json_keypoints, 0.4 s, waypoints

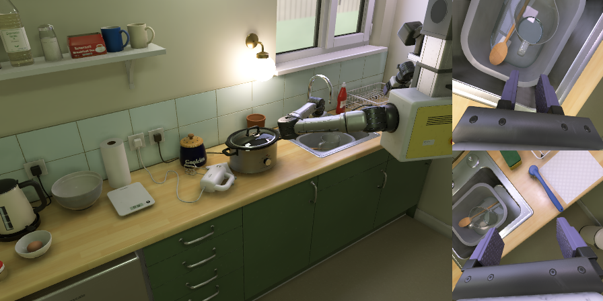R 476 -128 475, 56 -5 -82, -10 -100 0, 84. L 514 268 282, 25 -32 -91, -75 -66 3, 29. Base. Camera -1217 991 1116, 88 -8 -48, -11 -99 -4
{"right": {"points": [408.1, -121.5, 574.4, 480.7, -75.8, 475.5, 470.7, -179.8, 475.3]}, "left": {"points": [484.6, 306.9, 391.5, 495.7, 251.9, 282.6, 532.6, 284.1, 281.2]}, "base": [0.0, 0.0, 0.000]}

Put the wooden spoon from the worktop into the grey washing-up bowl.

{"right": {"points": [408.1, -121.3, 574.3, 480.8, -75.7, 475.4, 470.7, -179.7, 475.3]}, "left": {"points": [412.4, 285.6, 413.2, 434.4, 208.7, 311.9, 492.1, 284.3, 311.6]}, "base": [-0.1, 0.1, 0.000]}
